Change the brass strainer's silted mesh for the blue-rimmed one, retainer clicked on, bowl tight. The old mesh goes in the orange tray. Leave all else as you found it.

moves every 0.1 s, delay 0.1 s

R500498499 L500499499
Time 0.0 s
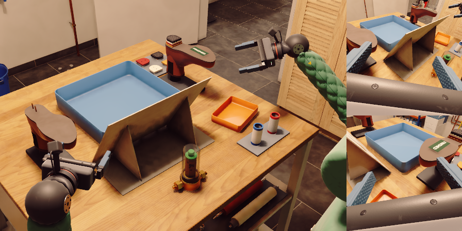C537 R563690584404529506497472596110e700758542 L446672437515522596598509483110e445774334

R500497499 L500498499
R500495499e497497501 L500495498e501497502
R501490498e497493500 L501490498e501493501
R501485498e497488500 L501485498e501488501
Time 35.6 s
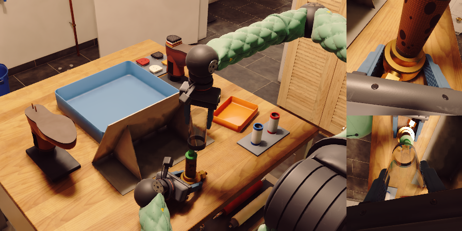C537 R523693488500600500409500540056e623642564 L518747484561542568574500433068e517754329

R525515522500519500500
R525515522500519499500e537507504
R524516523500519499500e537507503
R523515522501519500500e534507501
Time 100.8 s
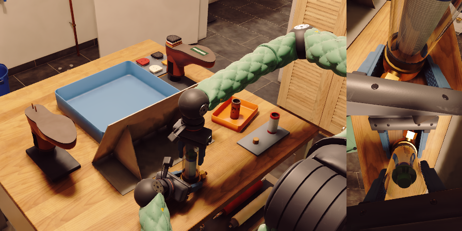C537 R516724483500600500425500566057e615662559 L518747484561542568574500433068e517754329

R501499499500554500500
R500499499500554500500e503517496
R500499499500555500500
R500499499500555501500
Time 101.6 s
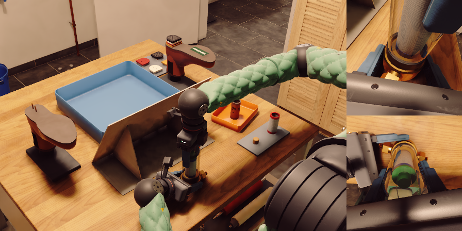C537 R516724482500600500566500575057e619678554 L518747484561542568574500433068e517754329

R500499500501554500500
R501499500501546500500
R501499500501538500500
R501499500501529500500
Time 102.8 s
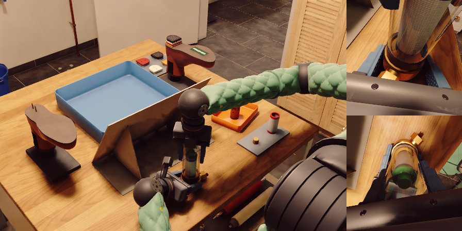C537 R516724483500600500598500480057e620688549 L518747484562542566573500432067e516754329

hold
R501499500500502500500
hold
L501498499
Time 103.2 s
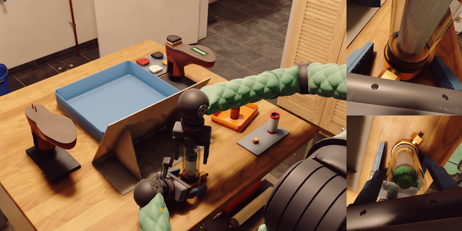C537 R516724483500600500598500478080e621689549 L517747484561542567574500433104e517754329

R501498499 L501497499
R500492499 L499492498
R500485499 L497485495
R500472499e493481507 L492474489e490496499
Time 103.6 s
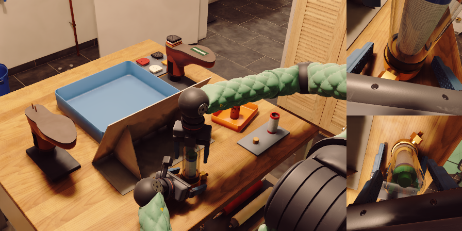C537 R516722483500600500598500478080e620688549 L517744483561542567574500433104e516754329

R501461499e490463515 L486466483e486493496
R504453498e490457516 L480464476e481491490
R509451496e492451517 L475467471e479489485
R517455493e499455515 L473471468e479489482
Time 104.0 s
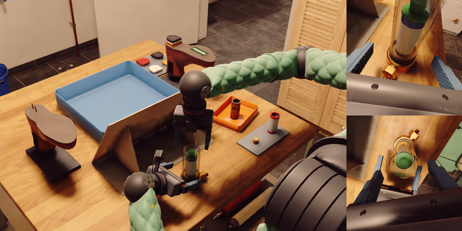C537 R517705482500600500598500478080e616671556 L509731474561542567574500433104e509750323

R524457491e505451516 L472471468e480487481
R530465488e509463512 L474474469500500500500e482488482
R531468488e510475508 L476474471e483487484
R525478491 L483482479
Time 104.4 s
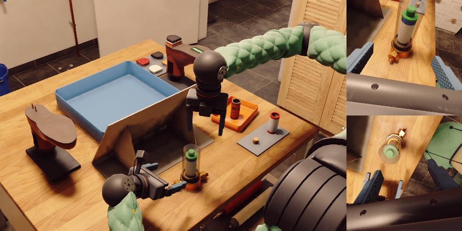C537 R528689477500600500598500478080e619655561 L497720461561542568574500433104e502745314

R516485495 L489487487
R508494498 L495494494
hold
R502499500
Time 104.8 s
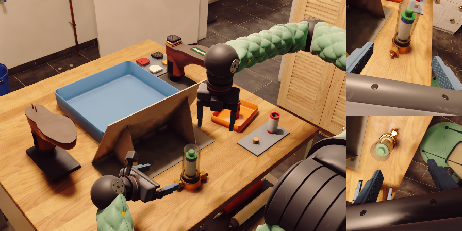C537 R532686476500600500598500478080e620653562 L494717458561542567574500433104e500743311

hold
hold
hold
L502498500
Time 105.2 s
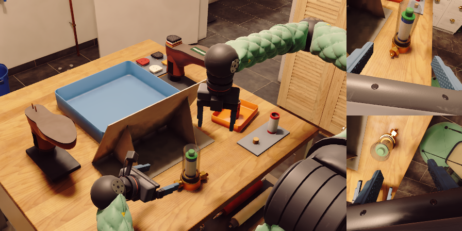C537 R532686476500600500598500478080e621653562 L494717458561542567574500433104e500743311

hold
R502499500
hold
hold
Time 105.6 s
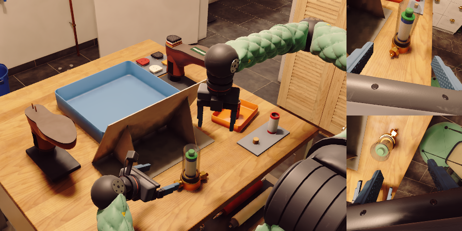C537 R532686476500600500598500478080e621653562 L494717458561542567574500433104e500743311

hold
hold
hold
hold
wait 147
done
